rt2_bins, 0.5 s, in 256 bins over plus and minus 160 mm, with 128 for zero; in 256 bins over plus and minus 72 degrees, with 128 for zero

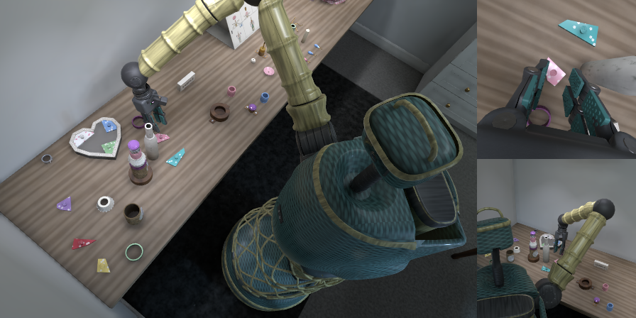R 622 -408 105, -26 19 -95, 59 80 -1, 33. Base. Camera 538 294 1154, -19 -45 -87, -98 8 17

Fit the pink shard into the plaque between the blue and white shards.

0 124 132 121 128 128 124 179 128 128 128
